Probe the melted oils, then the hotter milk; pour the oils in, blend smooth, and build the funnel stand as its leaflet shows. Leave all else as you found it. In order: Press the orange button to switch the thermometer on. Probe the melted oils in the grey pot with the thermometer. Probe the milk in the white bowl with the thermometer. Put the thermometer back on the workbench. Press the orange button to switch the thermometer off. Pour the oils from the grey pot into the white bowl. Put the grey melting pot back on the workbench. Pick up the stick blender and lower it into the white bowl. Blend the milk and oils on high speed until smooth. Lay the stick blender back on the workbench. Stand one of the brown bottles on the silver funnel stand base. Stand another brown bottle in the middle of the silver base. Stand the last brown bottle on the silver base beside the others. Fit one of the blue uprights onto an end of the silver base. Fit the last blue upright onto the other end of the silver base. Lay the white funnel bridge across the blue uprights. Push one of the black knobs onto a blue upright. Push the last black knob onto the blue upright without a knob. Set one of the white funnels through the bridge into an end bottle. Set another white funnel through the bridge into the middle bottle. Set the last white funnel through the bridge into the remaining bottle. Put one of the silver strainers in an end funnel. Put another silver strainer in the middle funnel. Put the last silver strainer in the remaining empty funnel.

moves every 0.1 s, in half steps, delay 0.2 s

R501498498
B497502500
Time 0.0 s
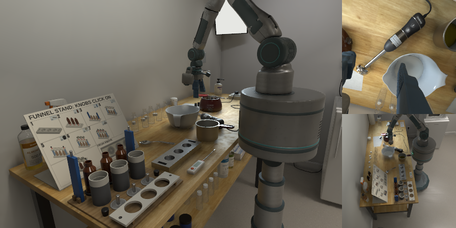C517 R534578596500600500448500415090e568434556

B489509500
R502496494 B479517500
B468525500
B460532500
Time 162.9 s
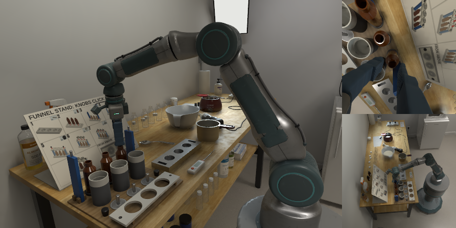C517 R444585456497599511473488596038e531500410

hold
R503518500
R504536501500500500494
R504540498
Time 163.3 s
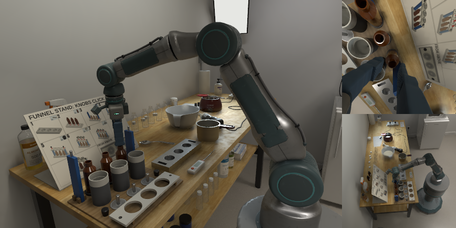C517 R444585456497599511473488596038e531500410

R504528495
R504514495500500500500
hold
hold
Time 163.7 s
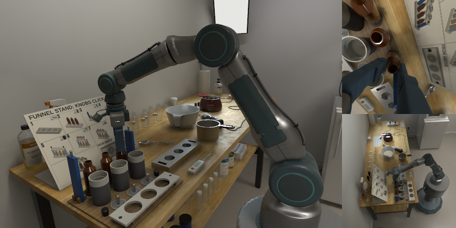C517 R445592456497599511473488596032e530501411

R503496500500500500468
hold
hold
hold
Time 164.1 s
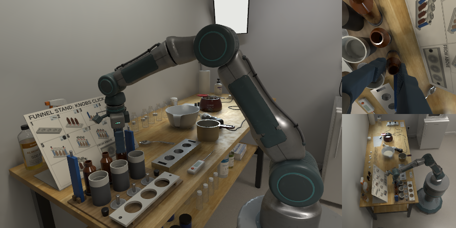C517 R445593456497599511473488596030e529501411

hold
hold
R501472498
R501442498
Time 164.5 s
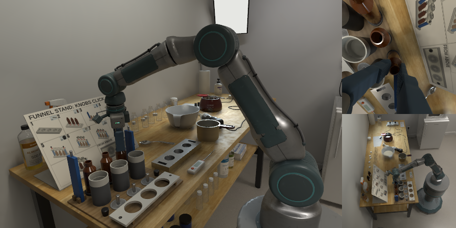C517 R445593456497599511473489596021e529501411

R501412498
R503400500
R503392500
R510396500
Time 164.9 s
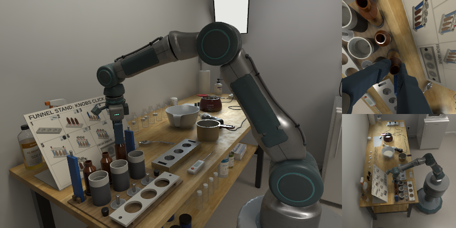C517 R445583456497599511473488596021e531499410

R538414494
R568438489
R594476489
R602508495
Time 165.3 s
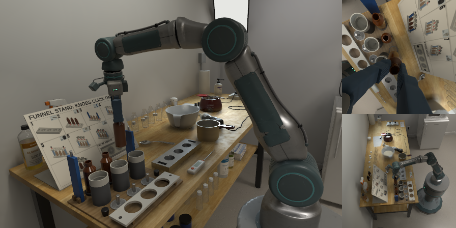C517 R447562455497599511473488596021e536497408

R599530515
R592534538
R582536560
R573536573
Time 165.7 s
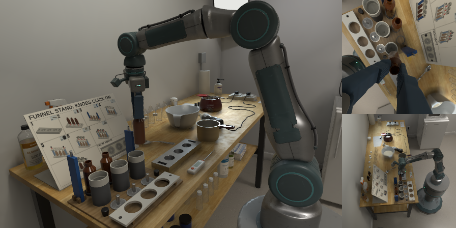C517 R467562455497599511473488596021e553490402

R566536578
R566534578
R566534578
R566534578
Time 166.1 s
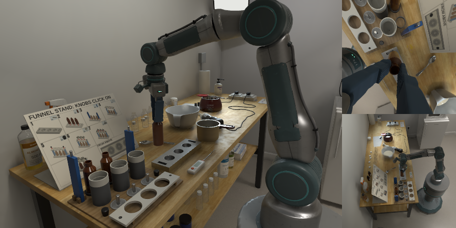C517 R483570469497599510473489596021e558489405

R566536578
R566536578
R565534577
R563532573
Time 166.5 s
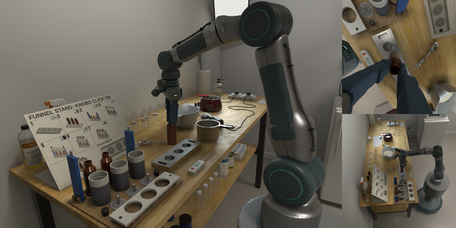C517 R497578486497599510473489596021e559489410

R551524559
R536516542
R519508522
R507502508
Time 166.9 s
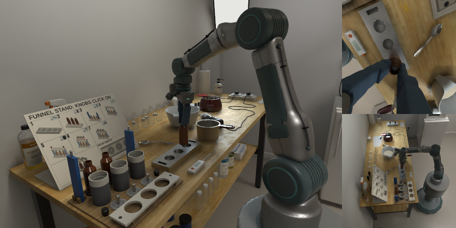C517 R509585501497599510473489596021e560491418

R501498498
hold
hold
hold
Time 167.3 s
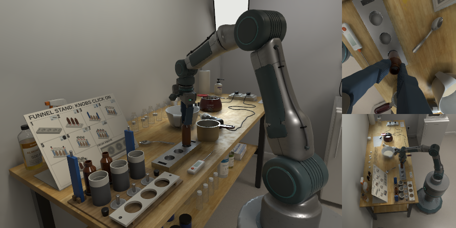C517 R512587504497599511473489596021e560492420

hold
R499498494
hold
hold
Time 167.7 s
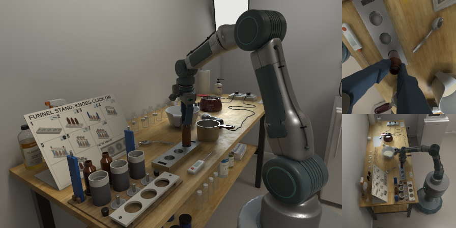C517 R512587504497599511473489596021e560492420

hold
R501504496
R501510496
R501516496
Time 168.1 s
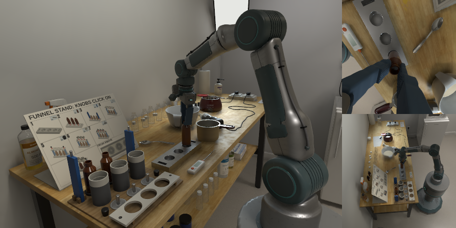C517 R512587504497599511473489596021e560492419

R501518496
R501520496
R502520497
R501512498501500498500
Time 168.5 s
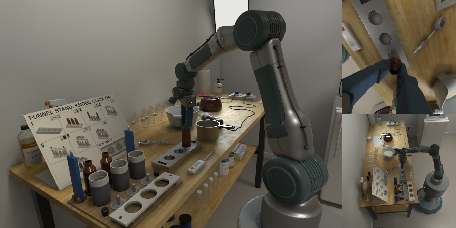C517 R512590503497599511473489596021e559492420

R501504498
hold
R501502498500500500500
hold
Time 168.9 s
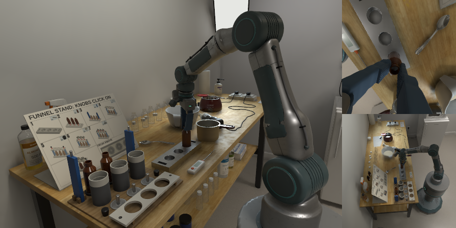C517 R512593503498599511473489596021e559493421

hold
R501502498500500500514
R500502500
hold
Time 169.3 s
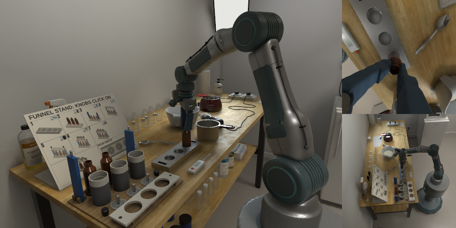C517 R512593503498599511473489596021e559493421

R500498500
hold
hold
hold
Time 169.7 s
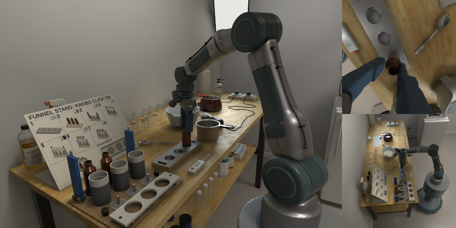C517 R511594504498599511473489596035e558493422

hold
R498476496
R492456491500496500500
R473462472502482501500
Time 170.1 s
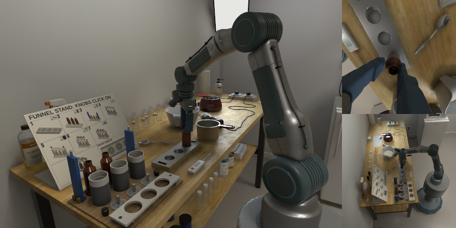C517 R511594504498599511473489596035e558493422

R455482450500470500500
R443494436500464500500
R439496431500462500500
R439494431500460500500
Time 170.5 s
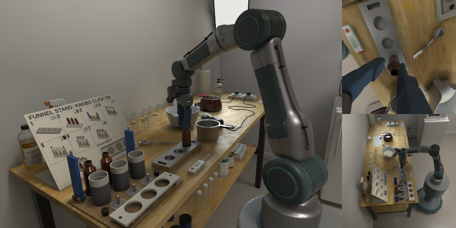C517 R506587499497599511462489592035e559492418

R441494432500460500500
R441496432499460502500
R441496432499462502500
R441494432499462502500
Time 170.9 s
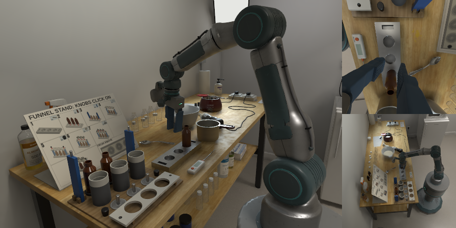C517 R493587485495599510437489577035e557491412

R441494432499460502500
R441494432499460502500
R441496432499462502503
R441496432499462502500
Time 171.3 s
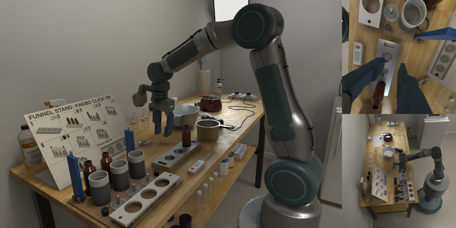C517 R480586471492599508418489556035e554490409

R440494434499460502500
R440494434499460502500
R440496434499462502500
R439496438499462502500
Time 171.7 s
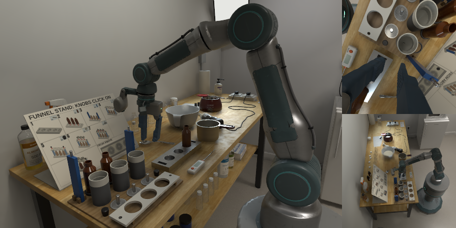C517 R467586457490599505405489531035e550491406

R437494444499460502500
R431496452499460502500
R425496460499462502500
R421496468499462502500
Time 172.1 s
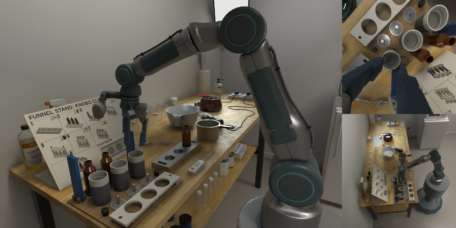C517 R454585445489599502401489502038e543493405

R423496476499464502500
R438496483499470502500
R455496486499478502500
R478496493499488502500
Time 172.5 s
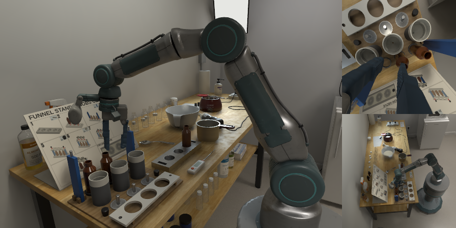C517 R437585438489599499404489475038e531499406

R492496497
hold
hold
hold
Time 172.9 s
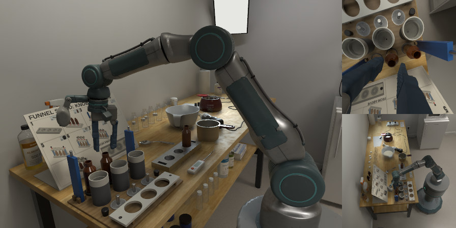C517 R431585436489599497407489465038e526502407

R502498501
R503502500
R506518499
R508536499500500500495
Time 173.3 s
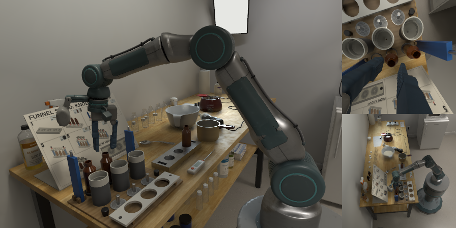C517 R431584436489599497407488465038e526502407

R510538500
R510530503
R509514502
hold
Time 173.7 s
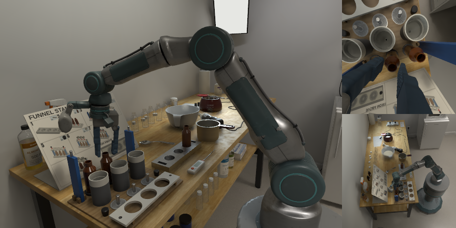C517 R432591436489599497407488465033e526502407

R503496500
R503496500500498500467
hold
R502498501500500500500
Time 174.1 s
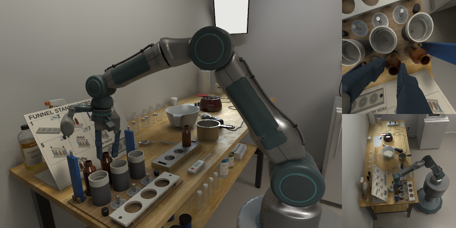C517 R432593436489599497407488465033e526502407

hold
hold
hold
hold
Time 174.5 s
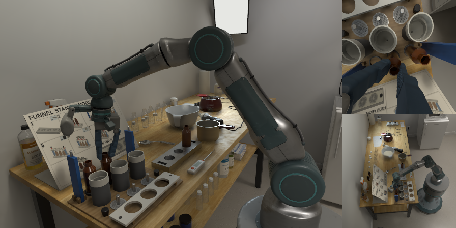C517 R432593436489599497407489464022e525502407

hold
R503498502
hold
hold
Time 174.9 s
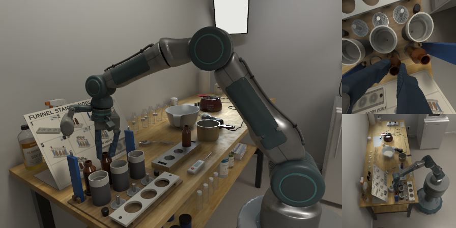C517 R432593436489599496407489465022e525502407

hold
R503470500
R503440500
R503412500
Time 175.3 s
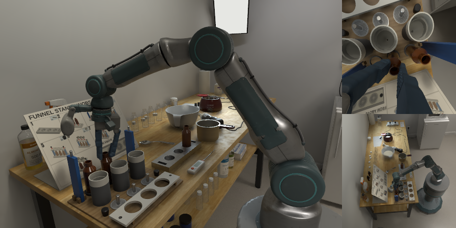C517 R432593436489599496407488465022e526502407

R504400501
R516396502
R535404504
R567436508
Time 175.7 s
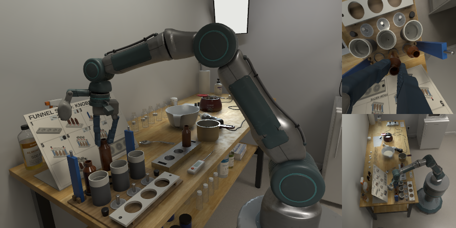C517 R433577436489599497407488464022e529500406

R595470514
R605494530
R600500546
R590504564
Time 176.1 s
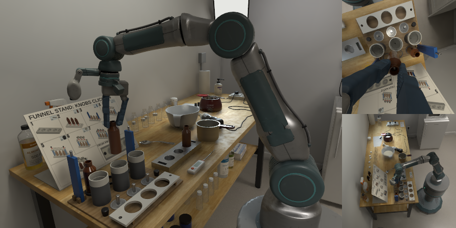C517 R445564438488599497407488464022e540494404

R583504573
R582504578
R582502578
R581502579
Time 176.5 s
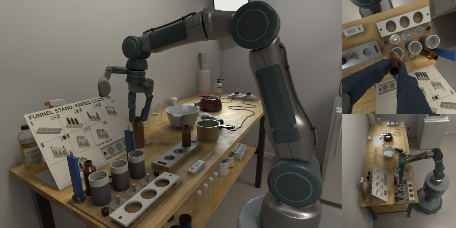C517 R464564450488599496407488464022e553490404

R579504578
R579504578
R580506576
R577516574
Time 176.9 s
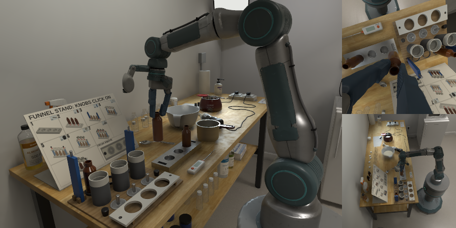C517 R481566466488599496407487464022e559489406

R569532568
R546562545
R524584521
R508580506
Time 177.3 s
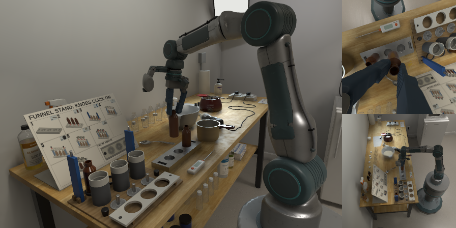C517 R497569482488599496407488464022e561489411

R503558500
R501530498
R501510496
hold
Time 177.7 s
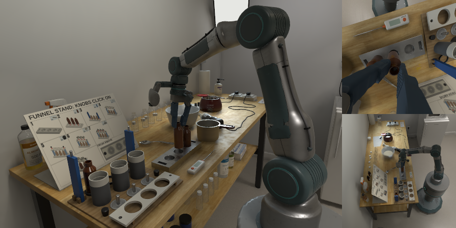C517 R500585485489599496407488464022e560491415

R500498497
hold
hold
hold
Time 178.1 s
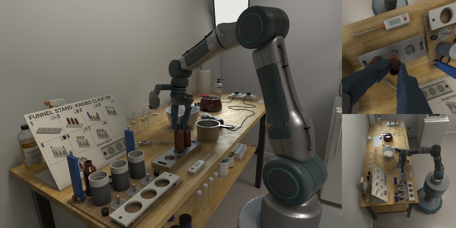C517 R500587485489599497407488464022e559491415

hold
hold
R501496496
hold
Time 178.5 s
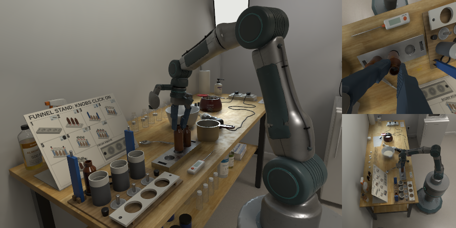C517 R499587485489599496407488464022e559491415

hold
hold
R499504494502500501500
R499510492503500502500
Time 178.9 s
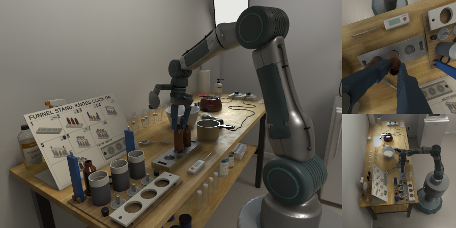C517 R499587485489599496407488464022e559491415

R499514492503500502500
R501516496
R501520498
R501522498
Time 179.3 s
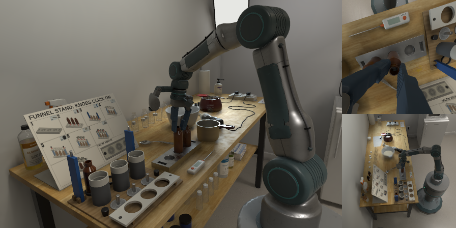C517 R499589484488599498407488464022e560490414

R500514497
R501506496
hold
hold
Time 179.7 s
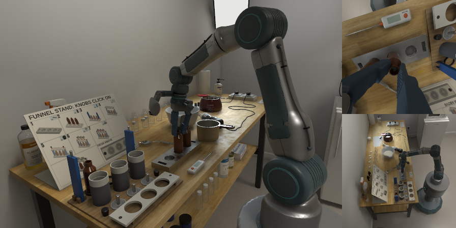C517 R499593484488599498407488464022e559491415

hold
R500500497500500500513
R498500496
hold
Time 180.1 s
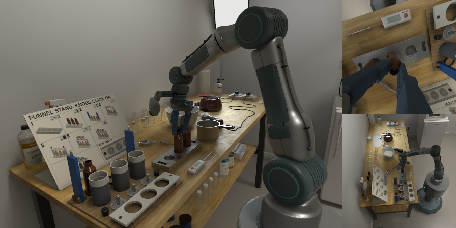C517 R499593484488599498407488464022e559491415

hold
hold
hold
hold
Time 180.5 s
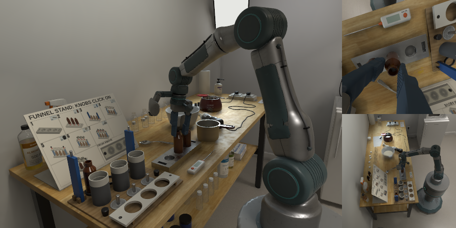C517 R499594484488599498407488464035e559491415

R500476497
R496454492
R489444474500502500500
R480450454500504500503
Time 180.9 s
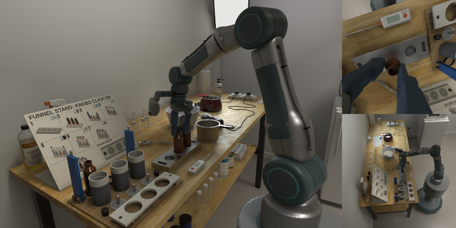C517 R499592484488599498407488464035e559491415

R466470429500506500500
R455488410500506500500
R444498409498508499500
R432500418497508500500
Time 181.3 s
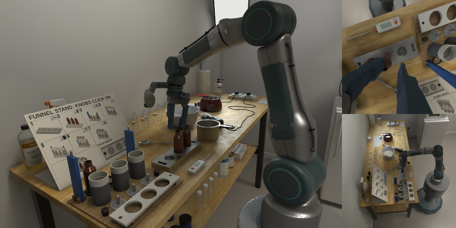C517 R494583475488599499406488467038e561489408

R421502429497508500500
R413502436499508502500
R411500439499508502500
R409500441499508502500
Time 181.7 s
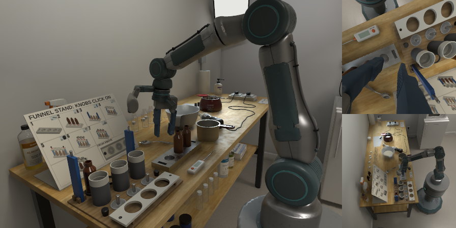C517 R480583458489599499405489472038e559488404

R408500442499508502500
R408500442499508502500
R408500442498508503500
R410500444498506503500
